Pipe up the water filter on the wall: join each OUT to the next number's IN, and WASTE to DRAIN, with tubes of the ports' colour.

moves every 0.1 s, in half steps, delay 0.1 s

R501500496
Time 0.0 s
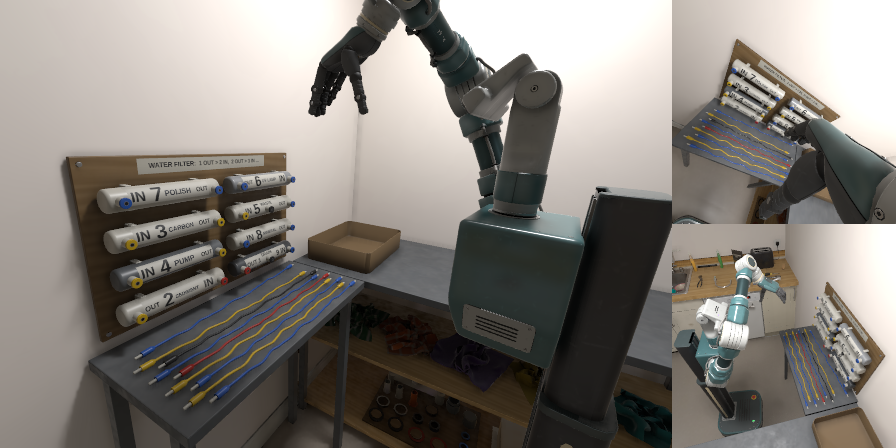C516 R500489409499600499421500562096t515488623i521606624m504606625r487607622l472604602e578473443

Rm500498500
Ri498500500m500481499r500489501l500498501
Ri496500500m500456485r500458494l502476507
Ri495500500m502445462r502437467l506446496
Rm502459456r503450448l507439468
Ri498500500m502483469l505462455
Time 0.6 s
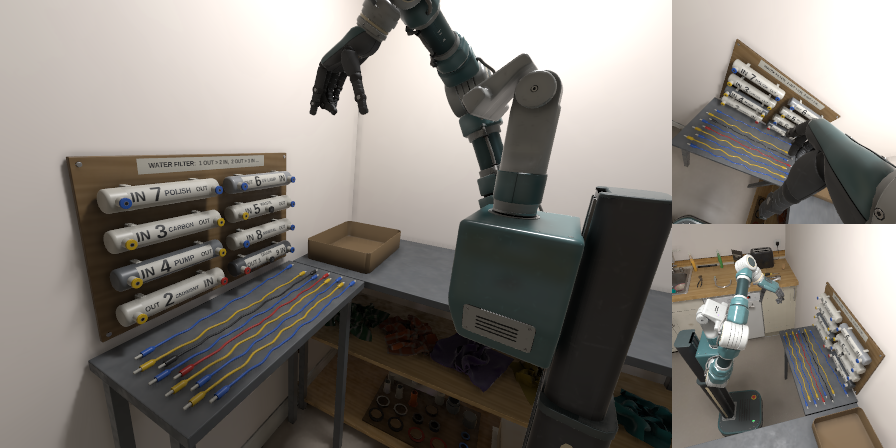C516 R500489408499600499421500562076t515488623i517605624m505552599r488550602l476562605e578473443

Rl501489465
Rm500499494l500500486
Ri500499500m500500496r500501495l500501494
R511500492t500506501i500494501
R527500482t500511501i500489501
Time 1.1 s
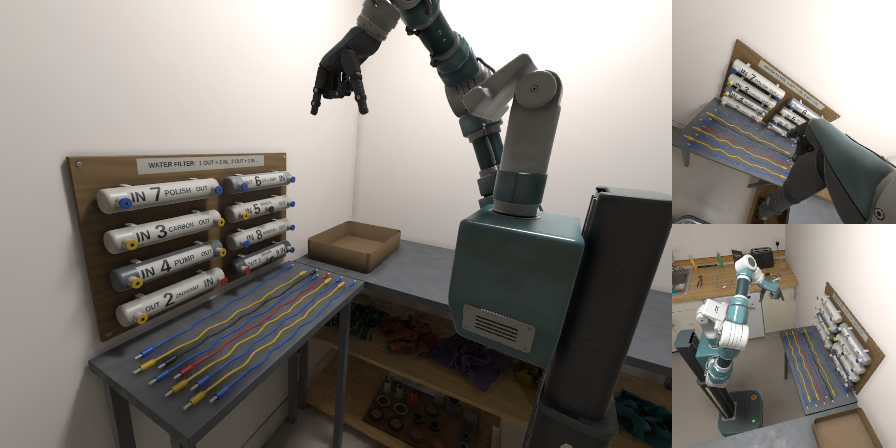C516 R500489408499600499421500562072t515488623i515605624m506543576r490540569l478538562e578473443

R544498471t500512501i500486501r500500499
R556500466t500513500i500486500
R556500466t500512500i500487500
R547500471t500513500i500487500
R530500479t500513500i500488500
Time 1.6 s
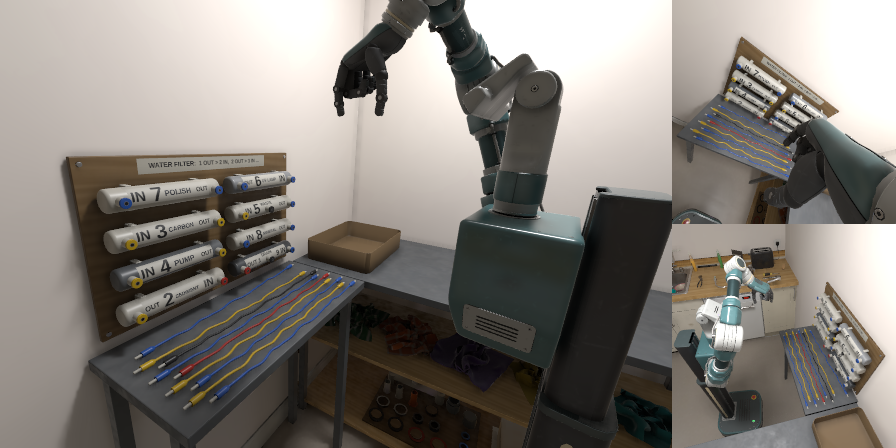C516 R511489402499600499421499562044t515506624i516585625m506544575r490540566l478539560e584471443

R513500490t500511500i500488500
R503500494t500509500i500489500
Rt500509500i500496500
Rt500509500i499495500
Rt500502499i500495499m500500499r500500499l500500499
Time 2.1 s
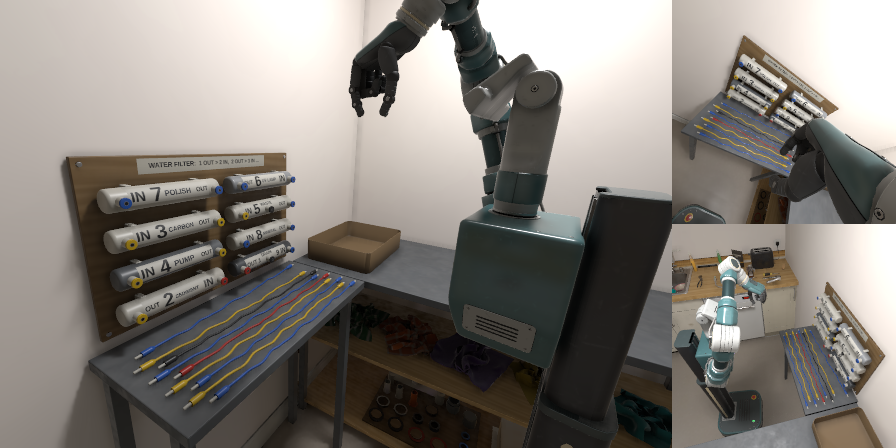C516 R515489400499600499421500562019t515522624i516568625m506544574r490540566l478539560e586470443

Rt501511497i502484496m500500497r500500497l501501498
R502500493t499500500i500499500m501500500r500499500l501500500
Rt501509498i501494498m500500499r500500499l500500499
Rt499496501i498507502m500500502r500500501l500500501
Rt500502500i500499500m500500501
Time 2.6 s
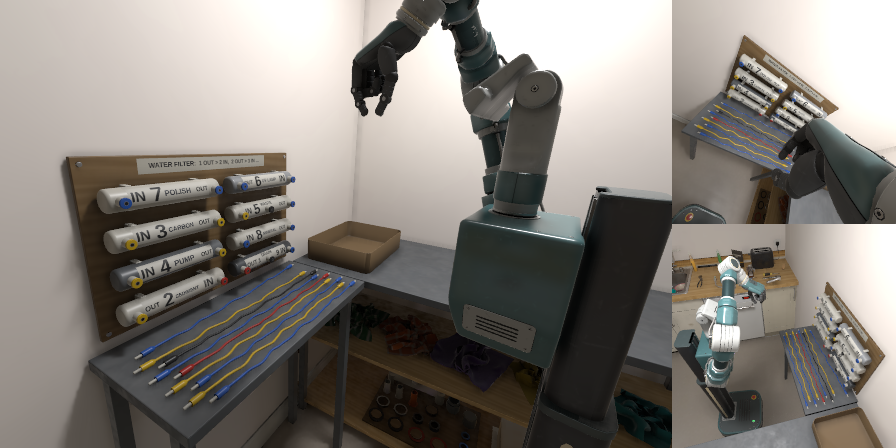C516 R515489399499600499421500562007t515530623i516560624m507544573r490540565l479539559e586470442

Rt500496502i499506502m500500501r500500501
Rt500498501 B500501500
B501507500
R500500494 B502518500
B503532499
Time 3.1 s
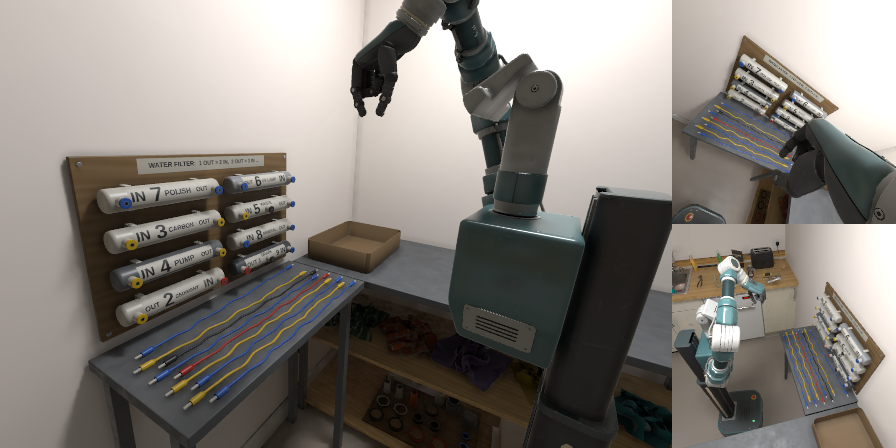C516 R515489399499600499421500562011t515529624i515564626m506544574r490540566l479539560e585470442

B503544499
B504552499
B505557500
B505557500
B505555499
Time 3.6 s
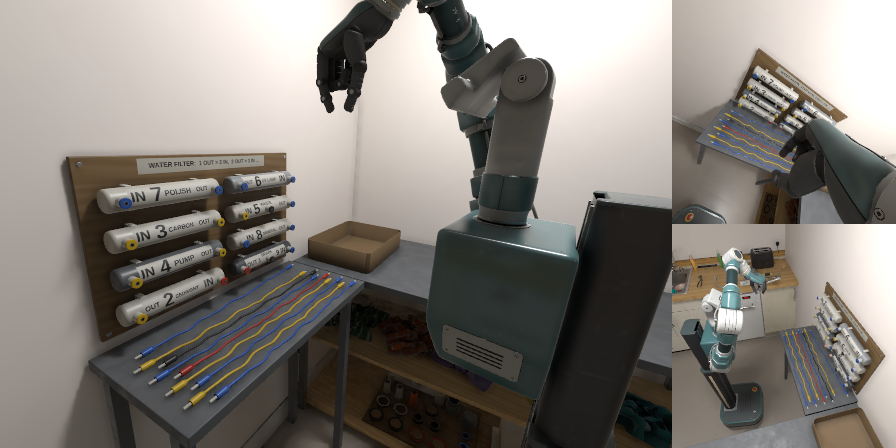C516 R498489381499600499422500562011t515528624i515565626m506544574r490540566l479539560e569470424

B504549499
B504540499
B502528500
B501516500
hold
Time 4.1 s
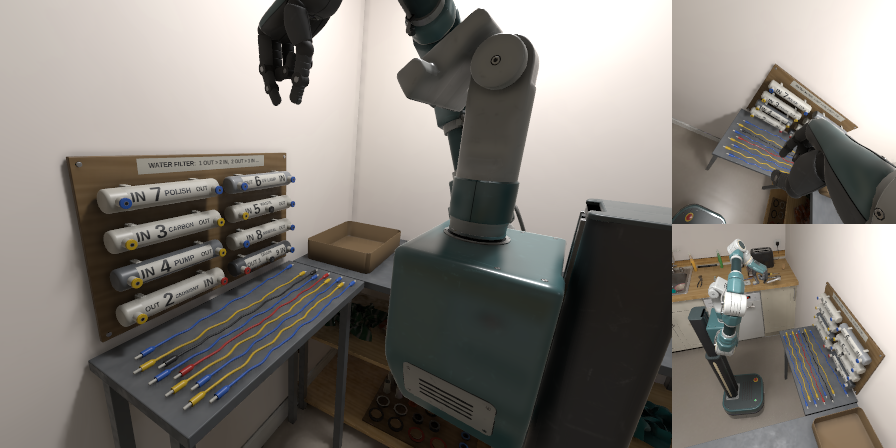C516 R481489363499600500422500562011t515528624i515565626m506544574r490540566l479539560e553470407

hold
hold
hold
hold
hold
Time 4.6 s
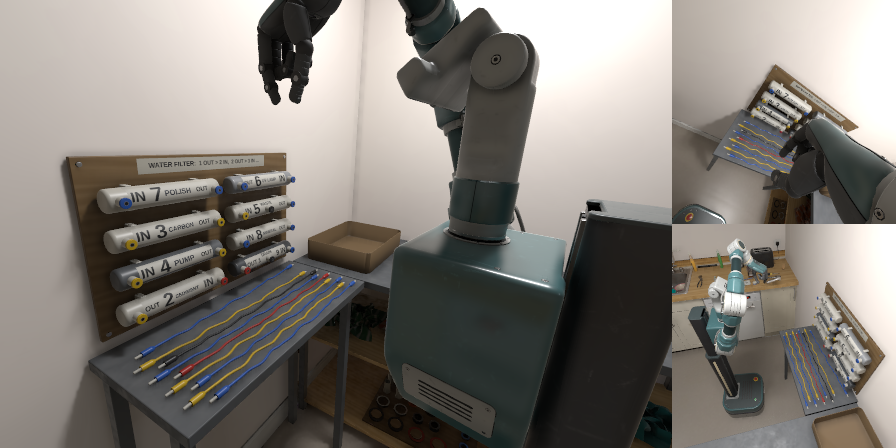C516 R482489364499600499422500562011t515528624i515565626m506544574r490540566l479539560e552470406

hold
hold
hold
R501496496
R501484496e500484500
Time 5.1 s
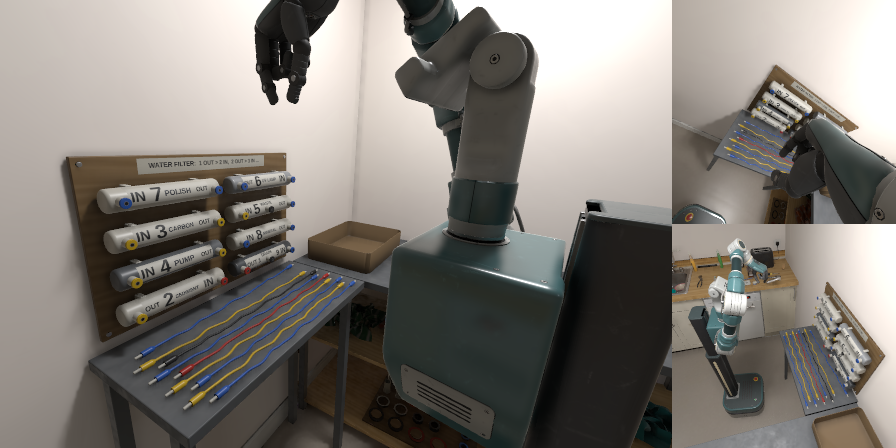C516 R481489363499600499422500562011t515528624i515565626m506544574r490540566l479539560e552470406

R501466496e500466500
R501454496e500456500
R500452494e499456499
R499460496e500458500
R500474497e500466503
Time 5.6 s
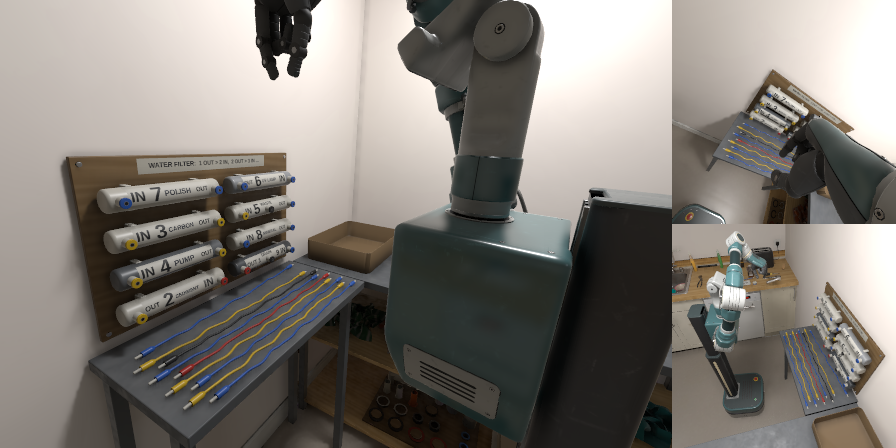C516 R481480363499600499422500562011t515528624i515565626m506544574r490540566l479539560e552462405

hold
hold
hold
hold
hold
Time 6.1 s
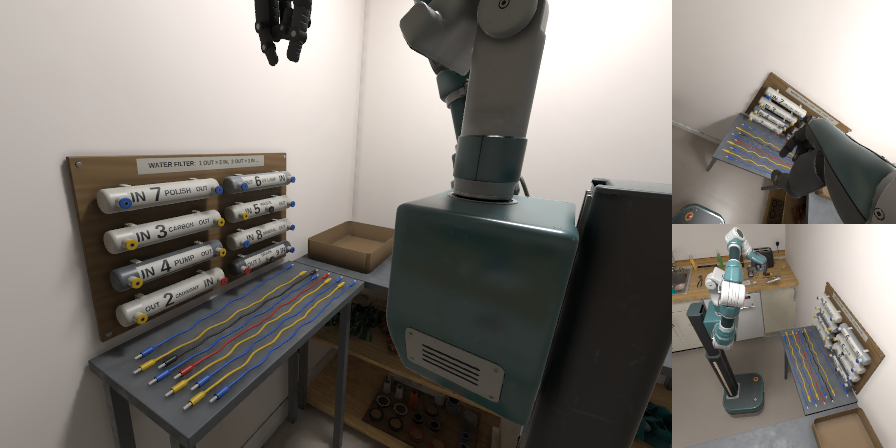C516 R481476363499600499422500562011t515528624i515565626m506544574r490540566l479539560e552458406

Rt498488500i503506500
Rt496475500i503511502
Rt496477501i503512502
Rt496479499i503512501
Rt497480497i504512500
Rt497481496i503512500
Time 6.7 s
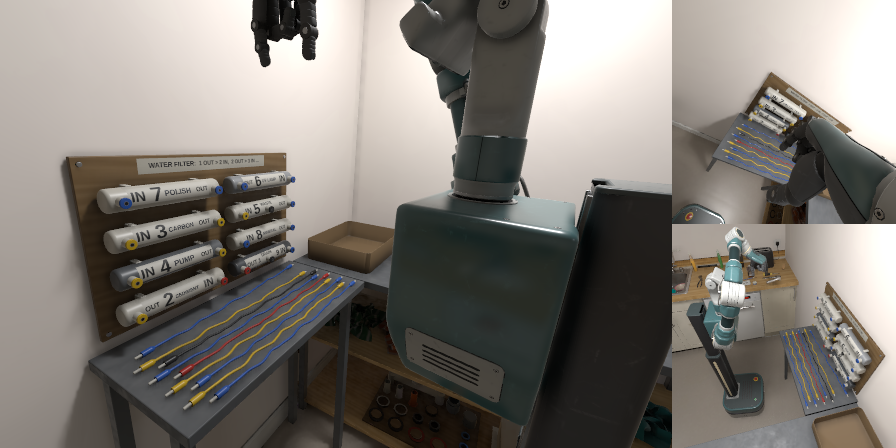C516 R481476363499600499422500562043t511503625i519578628m506544574r490540566l479539560e552458406

Rt498484495i502512499
Rt498486494i501512498
Rt499489495i501512498
Ri501512497
Ri501512497
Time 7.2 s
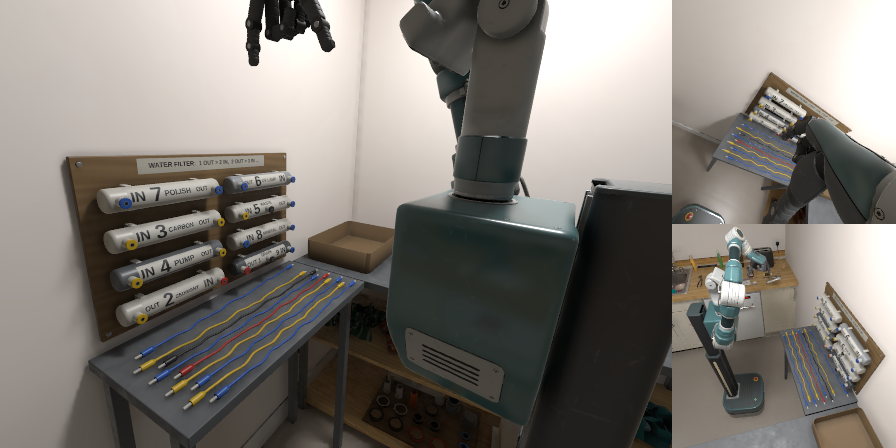C516 R481476363499600499422500562079t507477618i523598626m506544574r490540566l479539560e552458406

Rt499496498i500509497
Ri500507497
R500502494499500501500i500505498
R497504491494500500500i501505498
R495510486486500500500i501505498
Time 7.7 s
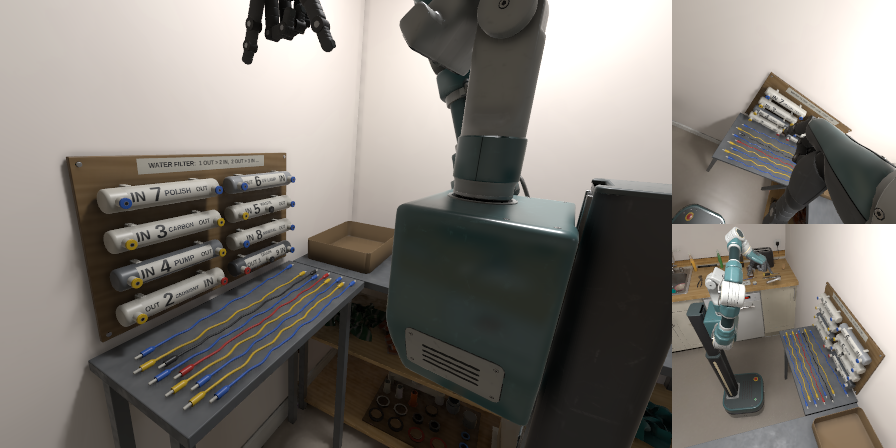C516 R481477363499600499422500562084t507478618i523610623m506544574r490540566l479539560e552458406

R490516481479500501500i501505498e500504514
R486520477473500501500i501505497e501506518
R488522470463502499500i500505497e498510524
R488526464455504499500i500505497e495514530
R487526460446508496500e495516535
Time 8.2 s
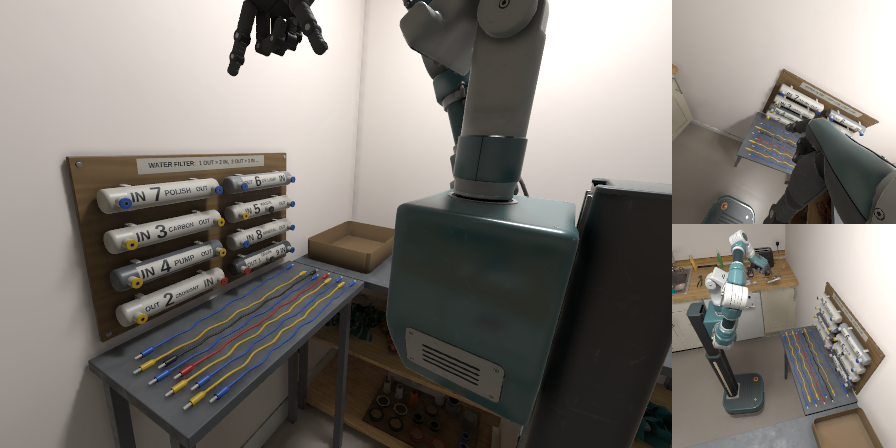C516 R478481357499597477422513561088t507476617i524615620m506544574r490540566l479539560e551460410

R488520456439512492500e495518538
R488514453434516489500i501505497e495520541
R488506450425520486500e496524545
R488498453417526480500e496530551
R485488462411532471500i500505497e496534554
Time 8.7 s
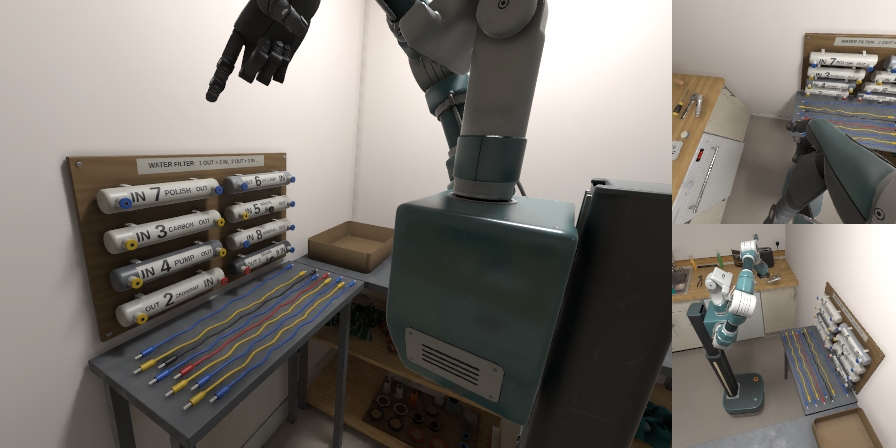C516 R475485344498569427431552551090t507476617i524617619m506544574r490540566l479539560e550464420

R479478473407536464500e496536554
R471470487403540457500i500505497e499540554
R462466506399546450500i500505497e500544555
R453466529396548441500e503546555
R442476553395550434500i500505497
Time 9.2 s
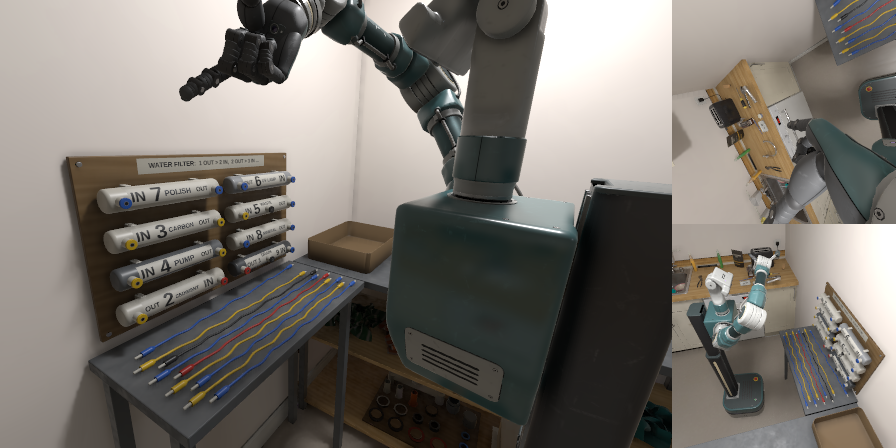C516 R467475339476492403468595500093t507475617i524622617m506544574r490540566l479539560e550474434

R432492574395552429500i501504497
R426514593395554423500i501504497
R426538610395556420500i501504497
R434568622397556419500
R445598628400558419500i500504497
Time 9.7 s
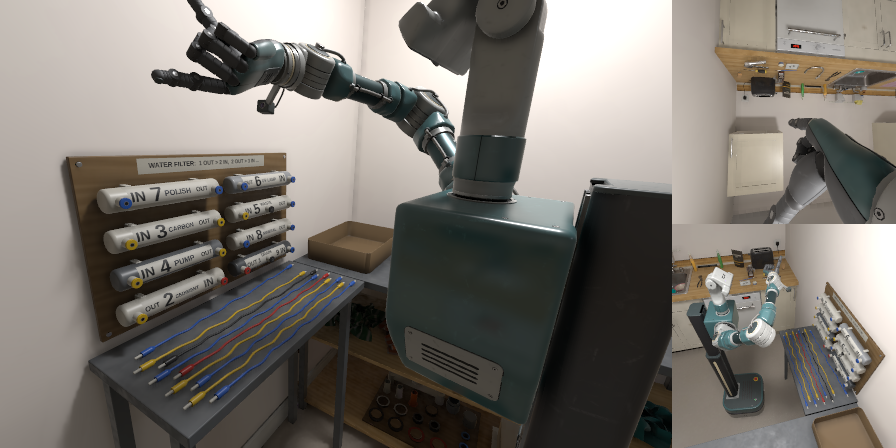C516 R447475364418456464504559420095t507475617i525626614m506544574r490540566l479539560e551488447

R461624627403560419500i500504497
R478644624405562419500i500504497
R498660622408564422500i500504496
R516670623412568426500i500504496
R534676628416572430500i501504496
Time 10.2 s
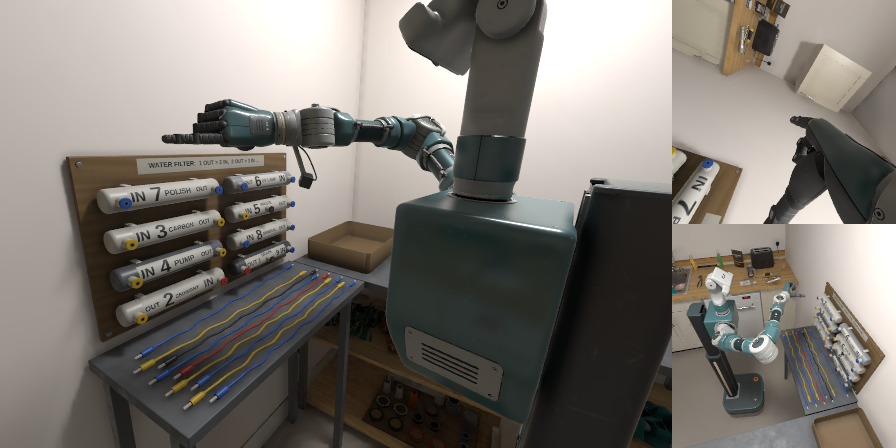C516 R438512401408526529465479409096t507475616i525631610m506544574r490540566l479539560e557502457

R551676631421578435500i501504496
R567672624425580439500e541574525
R581664610433580445500i500504496e545572521
R593652591442576448500e548566515
R599634571451570452500e544554508
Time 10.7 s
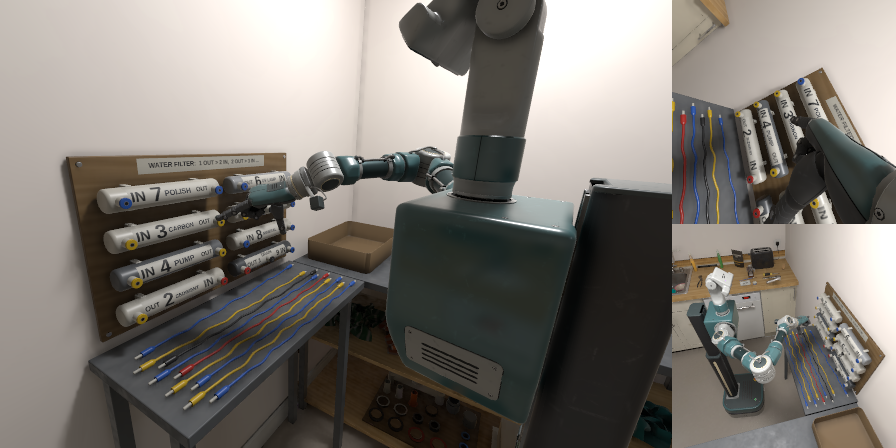C516 R456562435468590528406472481096t507475616i526631610m506544574r490540566l479539560e567521464

R597616551461562457500e537544504
R588596537468554461500i501504496e535534502
R580578526474546467500e530526499
R568560515482536473500e524522499
R551540509488526479500i500504496e516518499
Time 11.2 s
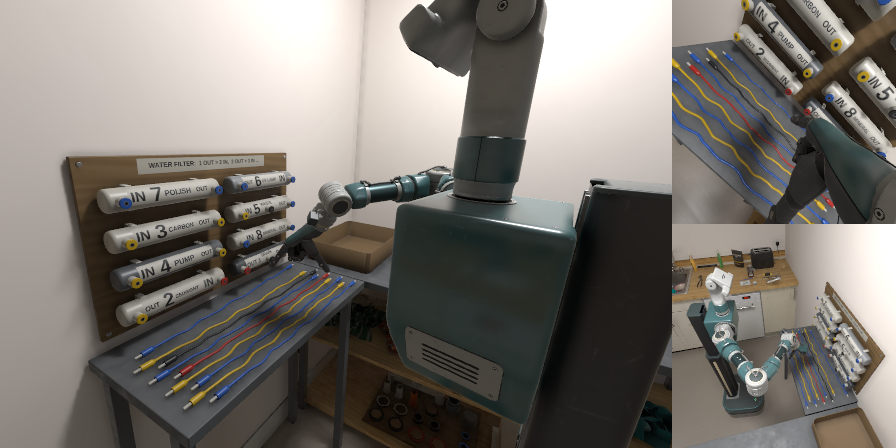C516 R483593447512599496408512538096t507475616i526632609m506544574r490540566l479539560e578532465

R534524503492516486500
R517512500497508494500
hold
Ri501504496
hold
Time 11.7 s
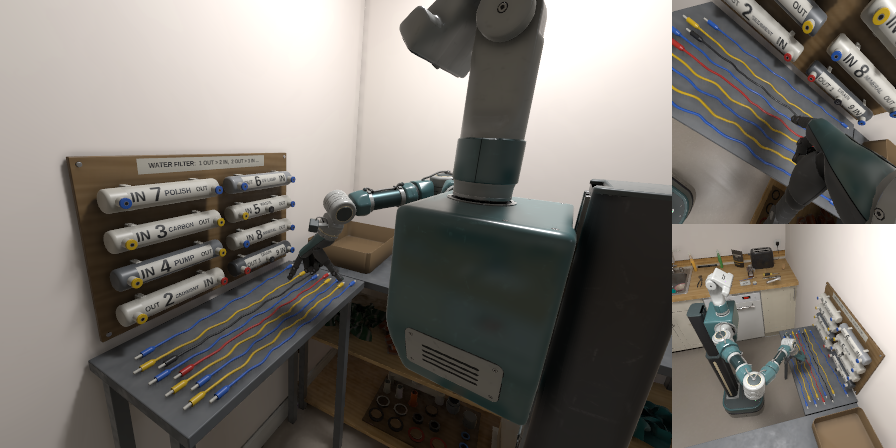C516 R492599448521597487417525549096t507474616i526633608m506544574r490540566l479539560e581535465

R499498499500500500500
R499500504i500504496
R494506520
R491514537i500504496
R488518554i500504496
R485522565
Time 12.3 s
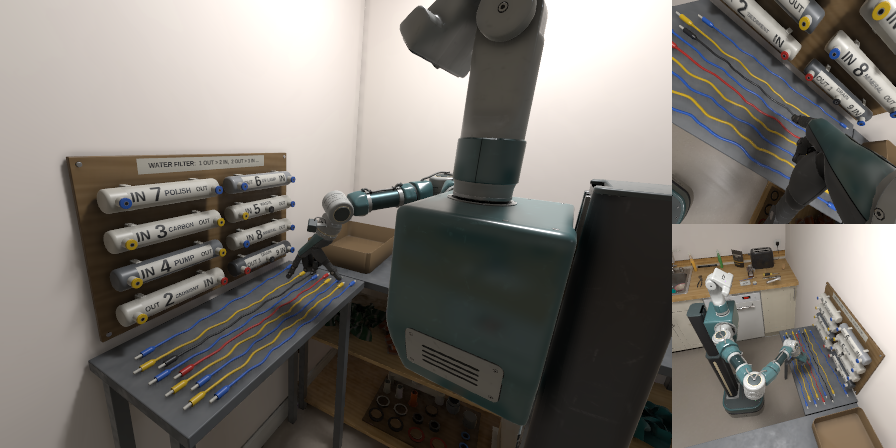C516 R491601453521597487417525549096t507474616i526635607m506544574r490540566l479539560e581535465

R482526576i500504496
R479528587i501504496
R478530593i501504496e474508502
R477532594503500500500i501504496e466506502
R477532594i500504496
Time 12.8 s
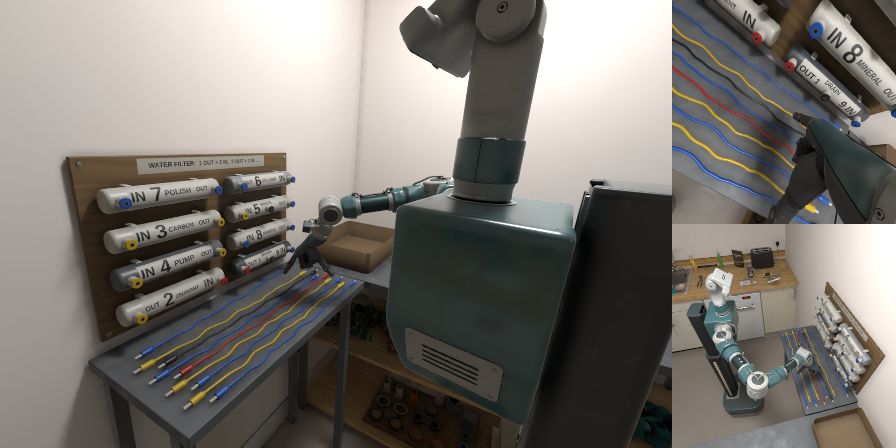C516 R486608475522597487417526549096t507474616i526639603m506544574r490540566l479539560e577538465

R473532590i500503496
R463532583i500503496
R451534567i500503496
R441532548
R440526533
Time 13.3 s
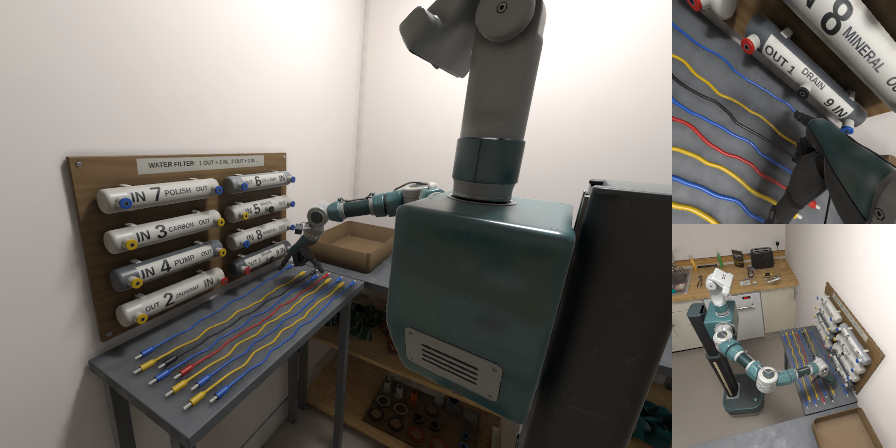C516 R478618499522597487417526549096t507474616i526641600m506544574r490540566l479539560e561543465

R447520523i501504496
R463518516
R479518509i501503496
R494516500i500501499
R504506493i500501498
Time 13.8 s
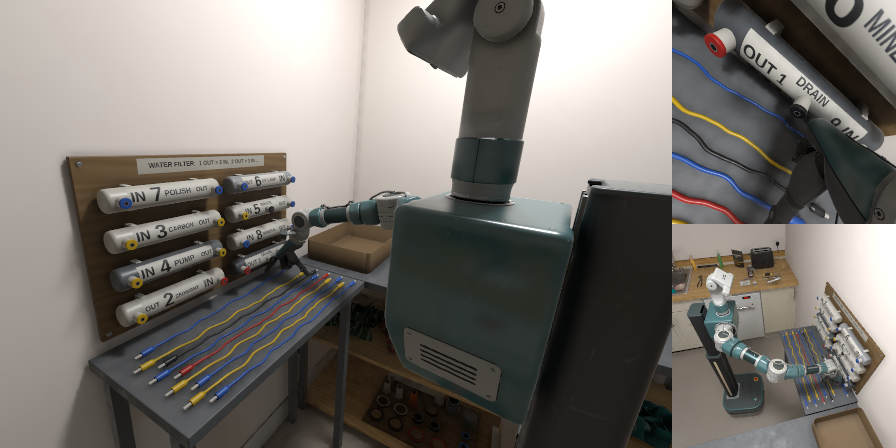C516 R466624506523597487417526549096t507474616i527644596m506544574r490540566l479539560e545550461

R516500488e518492505
R524496485i500501498
R529496481i500503496
R534500478
R536500477
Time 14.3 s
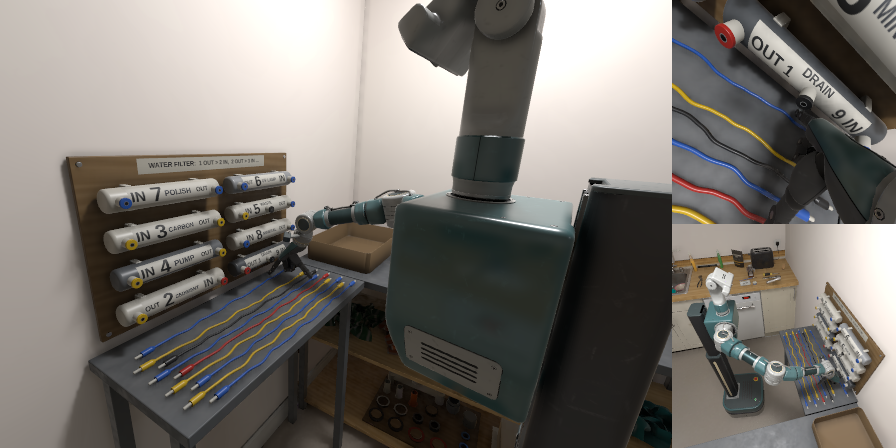C516 R470625504522597488417525549096t507474616i527644597m506544574r490540566l479539560e550548462

R533498479
R527498482
R522498485
R513494488
R504484496
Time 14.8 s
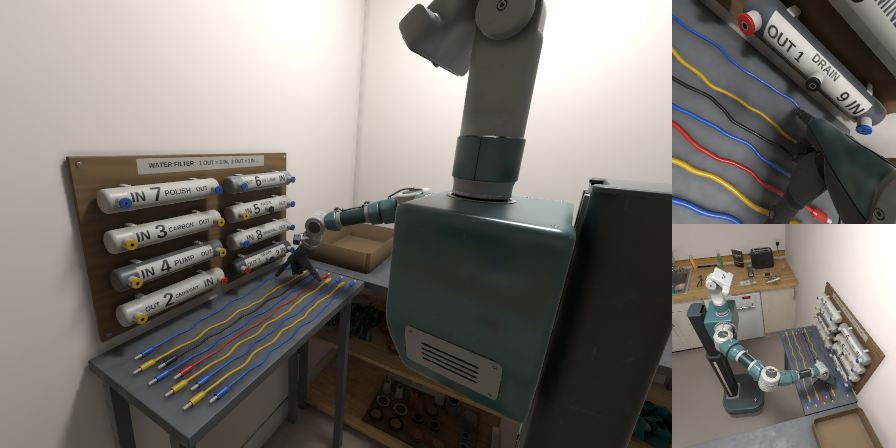C516 R478625499522597488417525549096t507474616i527646594m506544574r490540566l479539560e561547464

R499482499
R497488497
hold
hold
hold
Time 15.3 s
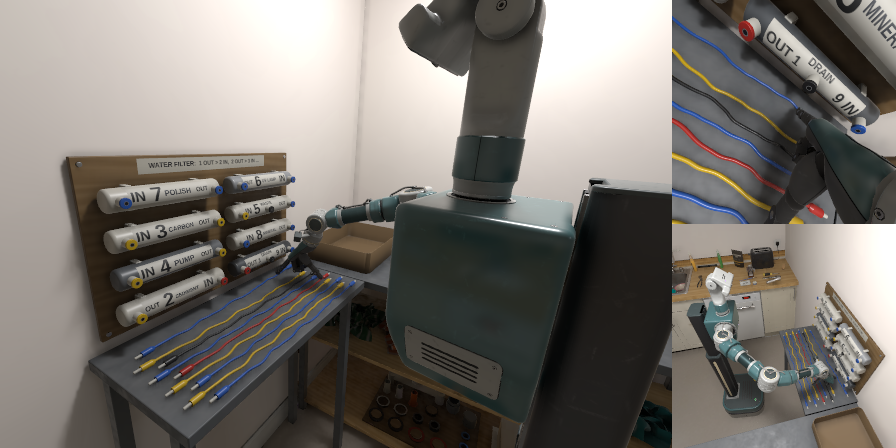C516 R478623499522597488417525549096t507474616i527646594m506544574r490540566l479539560e561546465

hold
hold
R501496499
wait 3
R489504505
R477510514
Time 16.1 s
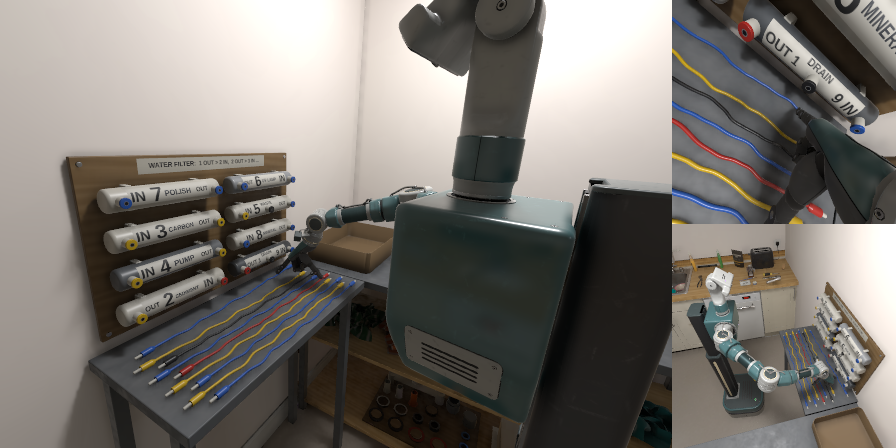C516 R478623499522597488417525549096t507474616i527646594m506544574r490540566l479539560e561546465

R467514518501502499500
R466516519e445512486
R476518512
R489518505
R503512497
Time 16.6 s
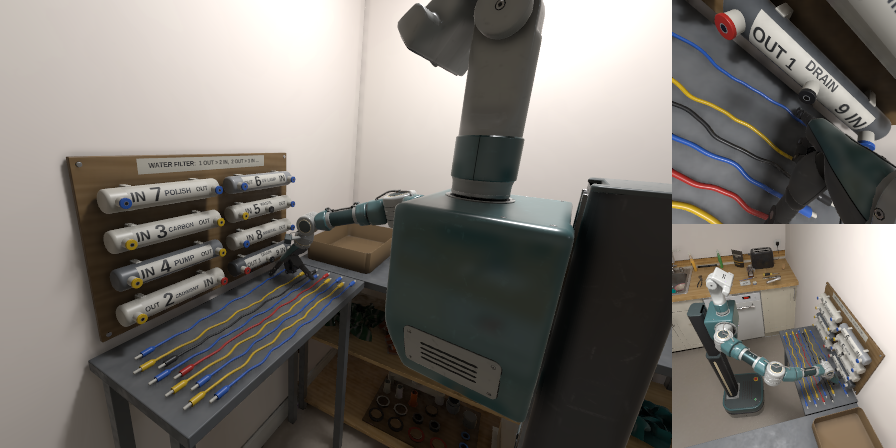C516 R471627504523597488417526550096t507474616i527646594m506544574r490540566l479539560e550549462

R513502490
R522498485
R526496484
R530498479
R533498477
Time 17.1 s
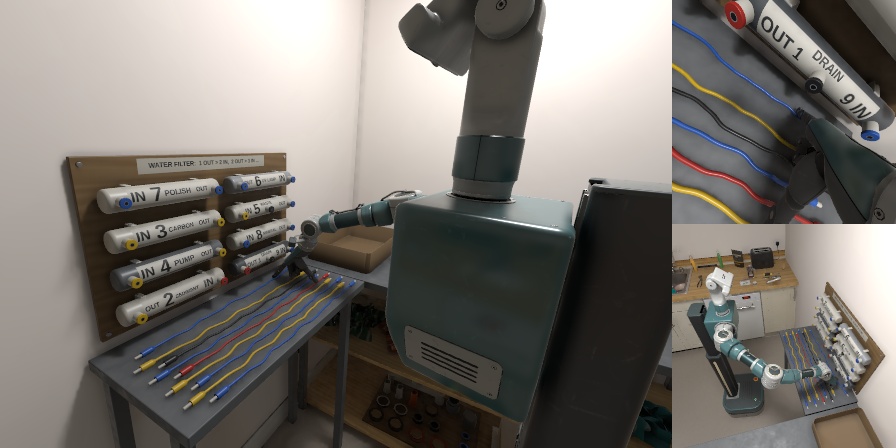C516 R475628502523597488417525550096t507474616i527646594m506544574r490540566l479539560e555549463

R533498479
R530498482
R522498485
R516496488
R507490493
